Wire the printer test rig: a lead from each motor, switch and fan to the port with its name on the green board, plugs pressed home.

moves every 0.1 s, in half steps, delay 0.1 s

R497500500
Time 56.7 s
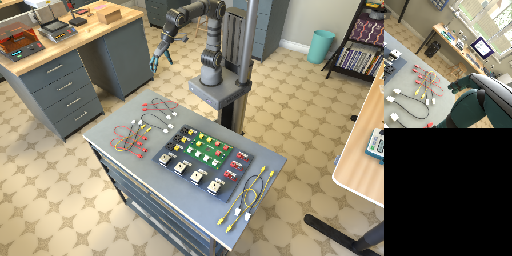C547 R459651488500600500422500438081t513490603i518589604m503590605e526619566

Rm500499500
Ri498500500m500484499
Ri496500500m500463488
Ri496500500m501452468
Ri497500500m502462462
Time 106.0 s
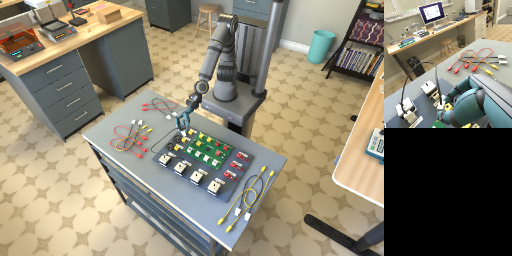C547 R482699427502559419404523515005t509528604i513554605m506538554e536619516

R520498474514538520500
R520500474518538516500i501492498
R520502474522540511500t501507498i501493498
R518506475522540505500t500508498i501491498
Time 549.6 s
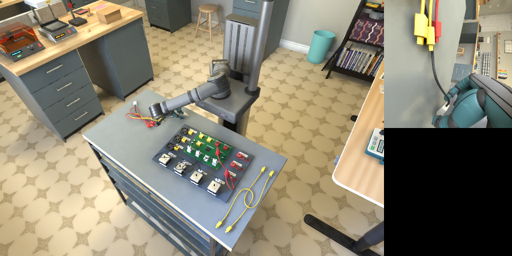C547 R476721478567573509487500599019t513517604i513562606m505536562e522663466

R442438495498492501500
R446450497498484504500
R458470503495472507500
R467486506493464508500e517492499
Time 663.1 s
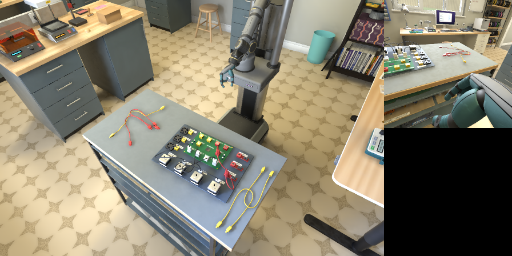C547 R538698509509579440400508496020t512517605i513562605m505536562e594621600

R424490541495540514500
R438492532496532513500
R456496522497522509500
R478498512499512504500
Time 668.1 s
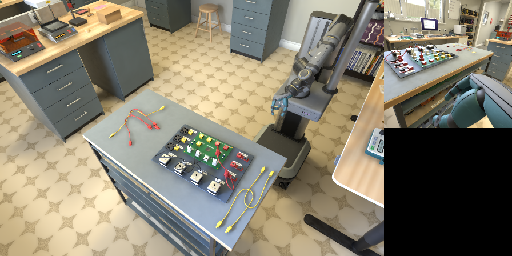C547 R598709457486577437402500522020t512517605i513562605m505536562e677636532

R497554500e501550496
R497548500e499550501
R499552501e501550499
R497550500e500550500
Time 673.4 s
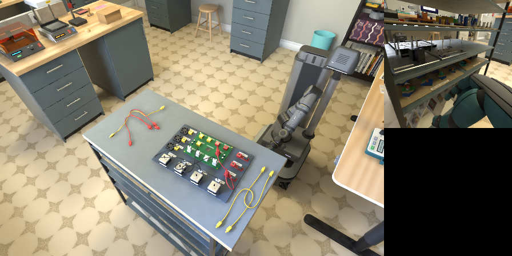C547 R597813457486577437402500522020t512517605i513562605m505536562e678739531

R499536501e494546514
Re493530516
hold
hold
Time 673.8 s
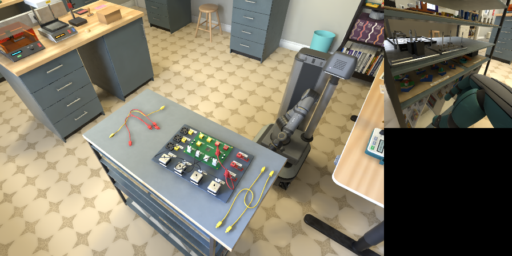C547 R597819457486577437402500522020t512517605i513562605m505536562e677747533

hold
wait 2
R499502499
R499504499504496501500
R499506499511492503500
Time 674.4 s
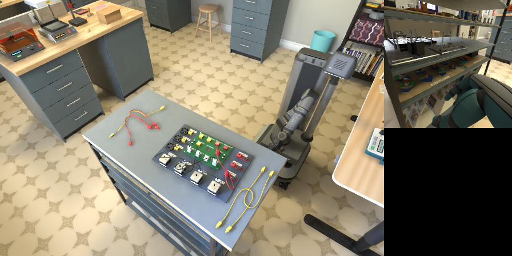C547 R597819457486577437402500522020t512517605i513562605m505536562e677747533

R499508499517484506500
R499512499526478508500
R499518499534470511500
R499524499543464514500
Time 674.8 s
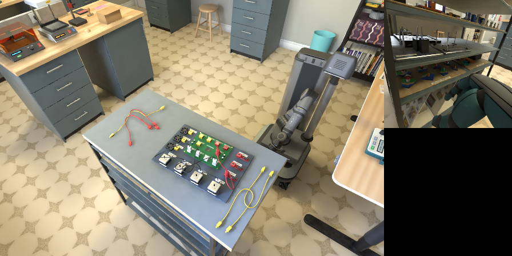C547 R597821457488582444401495514020t512517605i513562605m505536562e674746533

R494528500550458515500
R490530501555450518500
R487536504561442521500
R483542506568436525500
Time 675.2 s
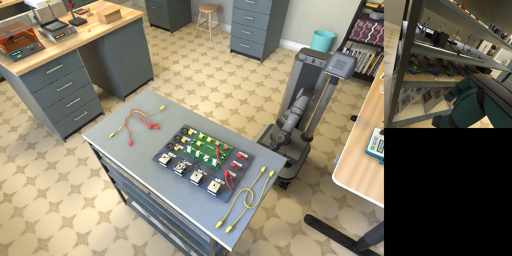C547 R596826458491595471403485481020t512517605i513562605m505536562e664744532

R479546510575430526500
R473550510579422528500
R468554513584416529500
R461558514589410532500e415508467
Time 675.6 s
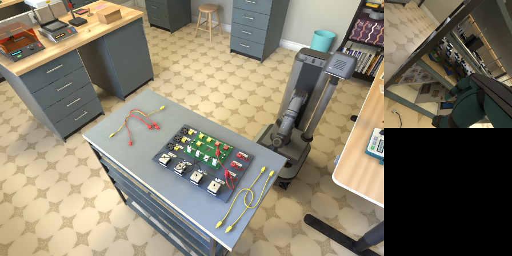C547 R592835461479597510424491435020t512517605i513562605m505536562e650743528

R458560515594406533500e418516458
R453564513598400535500e420522450
R449566509601396534500e422530446
R448568505604390534500e426538441
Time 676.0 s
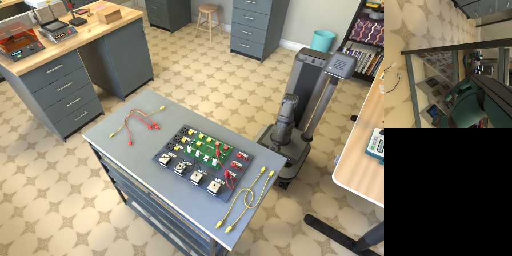C547 R585844464450578538465521409020t512517605i513562605m505536562e639745522

R448570499606388534500e433546437
R450570493608384536500
R456572488609384537500
R463574481611382536500
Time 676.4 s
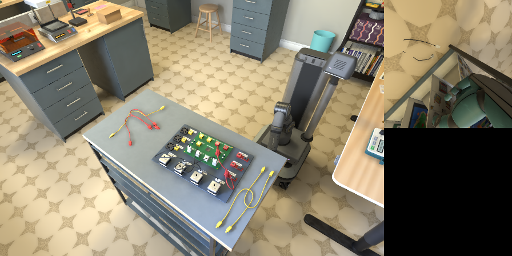C547 R574855464412539528512574434020t512517605i513562605m505536562e626753511

R473578476611384536500
R483582472609384534500e468572432
R493584470606386534500e474572438
R500586472604388534500e480576441
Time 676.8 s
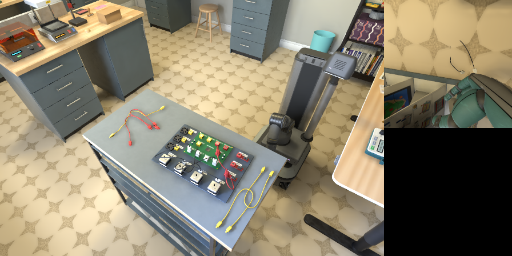C547 R568868459404516476514599508020t512517605i513562605m505536562e619765498

R510588473601392534500e490576445
R518588479595396535500e497576449
R524586484589402535500e502570455
R527582490584408532500e505568460
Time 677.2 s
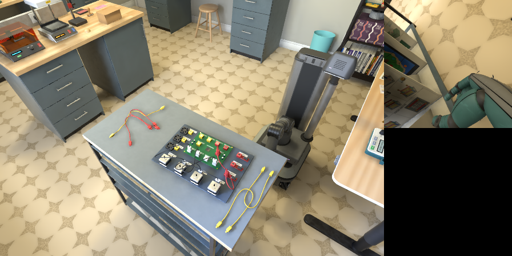C547 R571886452437531429463568563020t512517605i513562605m505536562e617781486

R528578494577416530500e505564466
R530572498570424529500e508558472
R528564503561430526500e510552476
R526556505553440524500e511546480
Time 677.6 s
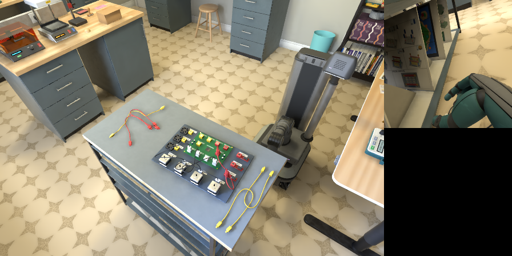C547 R576899450465555424425532558020t512517605i513562605m505536562e618790482

R521546507544448521500e508538486
R518538507536458518500e508530489
R514528506527468512500e504524493
R510518504517480508500e501518496
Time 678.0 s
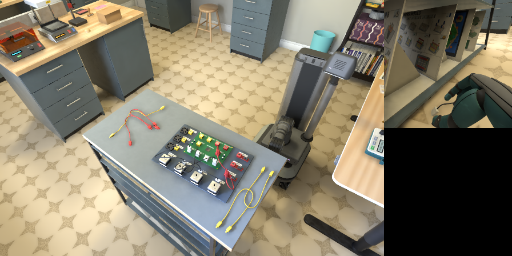C547 R581909452481572434406506534020t512517605i513562605m505536562e620797479

R504510501509488506500e499508499
R501504501e501504499
hold
hold
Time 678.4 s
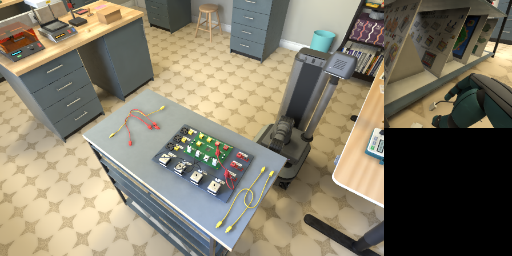C547 R582912452484577438403500525020t512517605i513562605m505536562e620800478

hold
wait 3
R503500500
hold
hold
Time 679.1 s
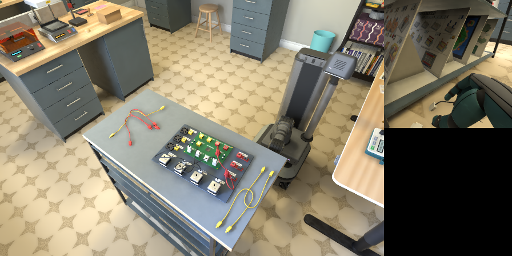C547 R582911452484577438403500525020t512517605i513562605m505536562e620800478

hold
R497512497497500500500
R496528493494500500500
R494550489489500503500
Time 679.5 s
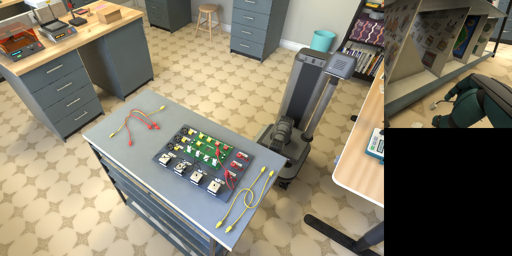C547 R582913452484576437403500525020t512517605i513562605m505536562e620800478

R494566483484498504500
R494576480482498504500
R491576480480498503500
R493564485484498502500
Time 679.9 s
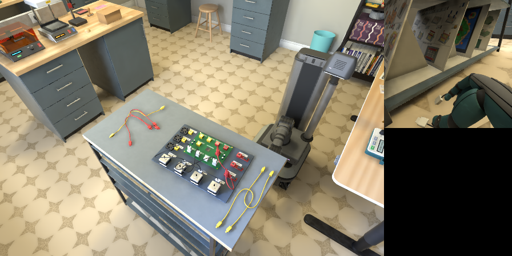C547 R581926448482568429403500524020t512517605i513562605m505536562e620818478

R496548487489498503500e516564507
R499526493e520536500
R500510497497500500500
hold
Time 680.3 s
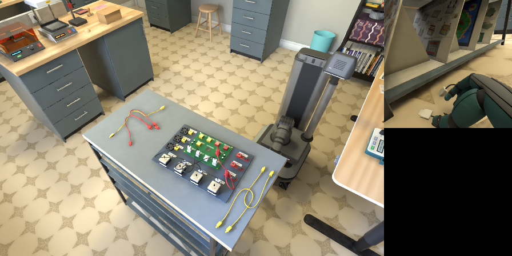C547 R580932447482565426403500523020t512517605i513562605m505536562e622826479

hold
hold
R499504490499500501500
R498508482
R495516468496500501500
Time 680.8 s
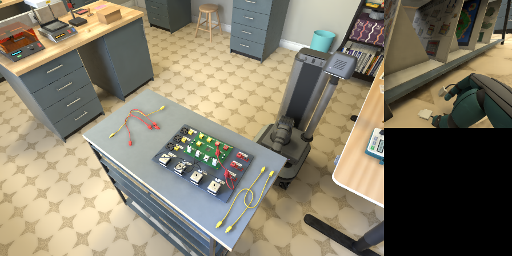C547 R580932446482564426403500524020t512517605i513562605m505536562e622826479

R493520462496500501500
R493524465496500501500
R496524473496500501500
R498522484
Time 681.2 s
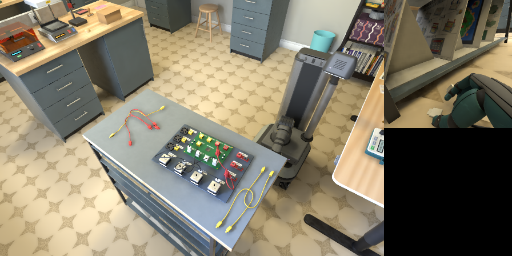C547 R579935440482562424403500524020t512517605i513562605m505536562e624831480

R499522490
R499518496
R499514499
R499506499
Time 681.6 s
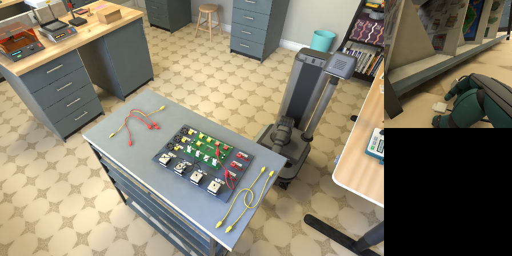C547 R578940438481561423403500524020t513517605i513562605m505536562e625837482

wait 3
Rt499506500i500495500
hold
hold
Rt499506500i500494500
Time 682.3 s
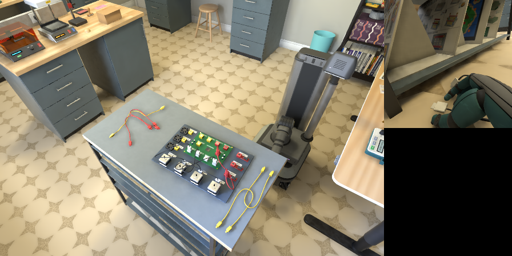C547 R578940438481561423403500524017t514519605i513561606m505536562e625837482

Rt498506500
Rt498506499i499493499
Rt499507499i500492499
Rt499507499i500492499
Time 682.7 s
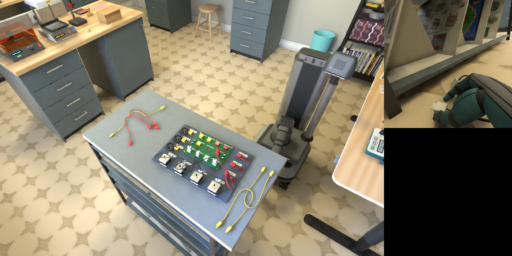C547 R578940438481561423403499524011t514524605i513559606m505536562e625838482

hold
Rt499504500i500492499
Rt499503499i500493498
Rt500509497i501487496m500500498
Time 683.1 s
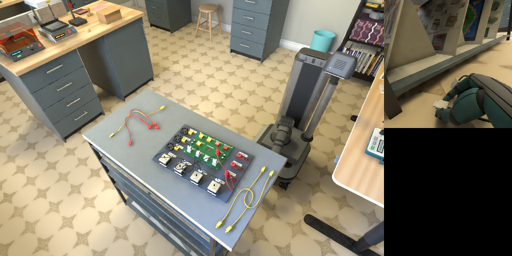C547 R578940438481561423403499524005t514529605i513557606m505536562e625838482

Rt500514494i502481494m500500497
Rt500515494i502482494
Rt501515494m500500497
Ri503482494m500500497
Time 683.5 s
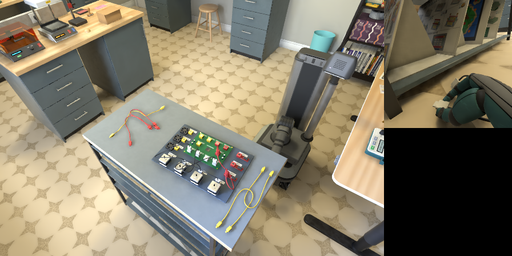C547 R578940438481561423403499524003t513530604i513555606m505536560e625838482

hold
hold
Rm500500497
hold
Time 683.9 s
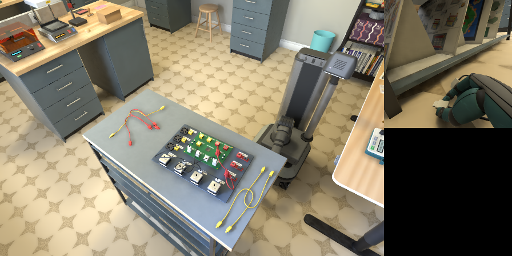C547 R578940438481561423403499524003t514530604i514555606m505536557e625838482

hold
Rt500513495m500501498
R501498499i501483494
R503492500t500512496
R501486501i501484495m500501499
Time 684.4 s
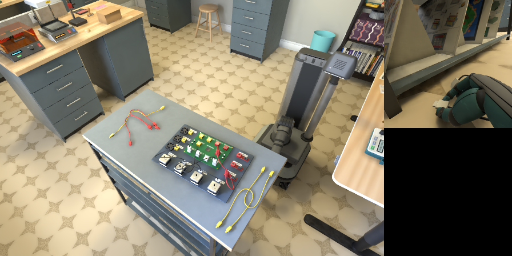C547 R578940438481561423403500524003t514530604i514555606m505537554e625838482

R501478504t501510497i502487496
R500470506t500507498i501492498e487466490
R503466511t500506498i501493498
R502464513m500500501
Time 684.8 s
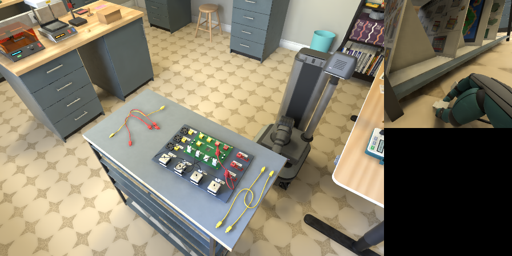C547 R579937438481561423403500524005t513529604i513554605m505538553e625834481

R503468511
R501476507m500499502
R501486504
hold
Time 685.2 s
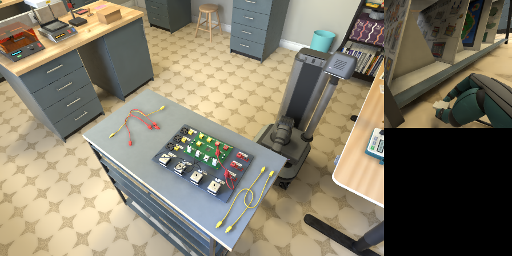C547 R579931440481561423403500523005t513528604i513555605m505537554e623827479

hold
hold
hold
hold
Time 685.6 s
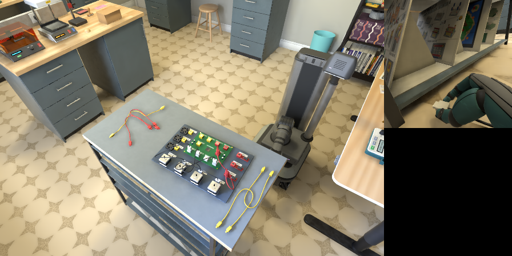C547 R579930441481561423403500524005t513528604i513555605m505537555e623827479

hold
hold
hold
hold
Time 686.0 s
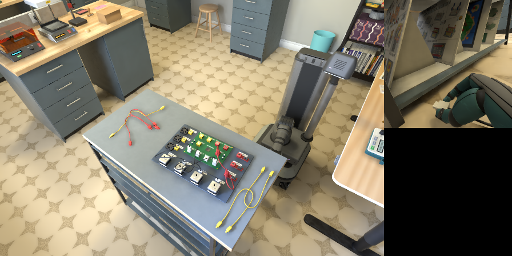C547 R579930441481561423403500524005t513528604i513555605m505537555e623827479

hold
R506490500t500508498
R514478500i501492498m500501500
R530458498t501509498m500501499
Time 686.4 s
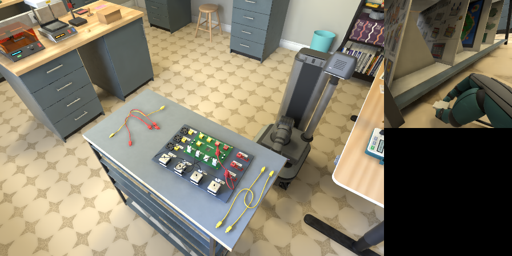C547 R580929441481561423403500524005t513528604i513555605m505537555e623825478

R541442498i501491498
R548430497m500500499e513424482
R549426498t501510496i502489497e511422486
R548424497t501511496i502487496
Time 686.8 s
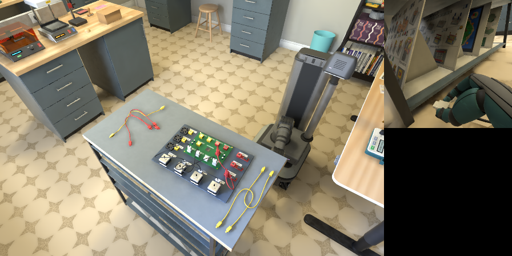C547 R586921440481561423403500524005t513529605i512555606m505538554e625817475

R545420497t501513495i502486495
R535412498t501515495i502484495
R527406498t502517494i503483494
R518400498t502517493i503482494e509400517
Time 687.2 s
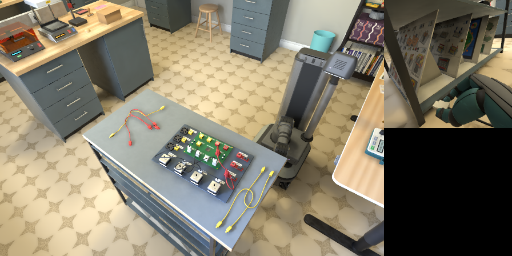C547 R594907440481562423403500523004t513529604i513554605m505538553e628802474

R516396498m500500499
R513394498
R513396498
R513398498
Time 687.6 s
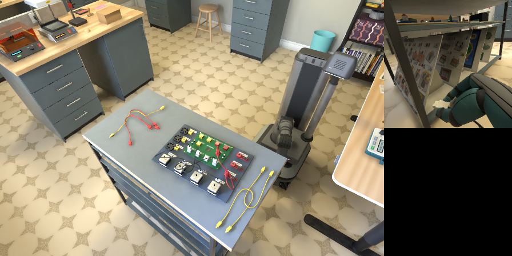C547 R597886440481562423403500523004t514530604i513555605m505538552e632780479

R511402500
R508420500
R507442499
R503470497t501514495i503484495
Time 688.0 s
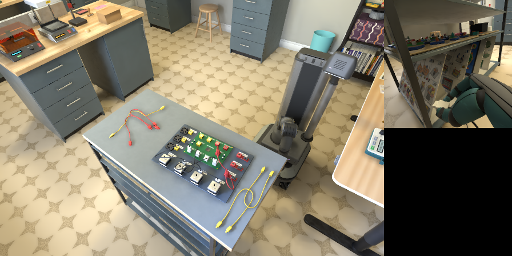C547 R599870440481561423403500523004t514530604i513555605m505538552e636766487

R501486499t500509497i502489497
Rt500507498i501491498
hold
hold
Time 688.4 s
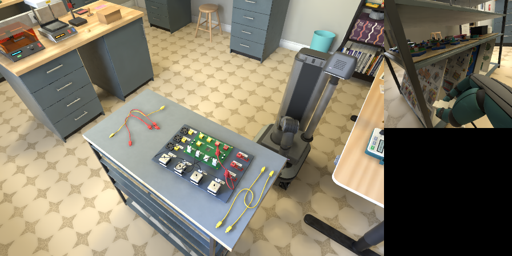C547 R599867440481561423403500523004t513529604i513555606m505538552e637764488

hold
hold
hold
R500496500
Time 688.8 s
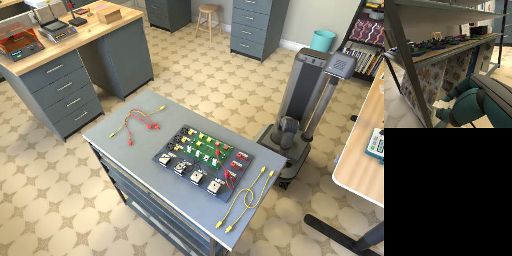C547 R599867440481561423403500523005t513529604i512555606m505537552e637765488

R500490500e493490501
R500480500e493480501
R497472500e494472500
R500466500e499464499
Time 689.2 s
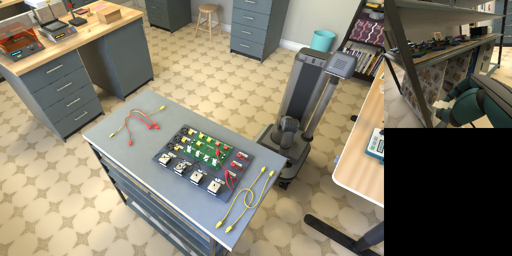C547 R599866440481561423403500524005t513529604i512555606m505537552e636763488

R500458500e500458500
R500450500e500450503
R499444501e503444506
R500440500e503442508
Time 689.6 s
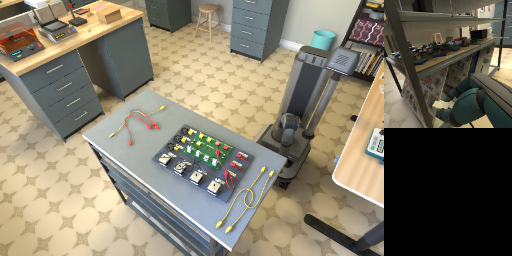C547 R599858440481561423403500523005t513529604i512555606m505537552e636756488

R500444500e503446506
R499450499e500450503
R500454500e500454500
R500452500e500452500
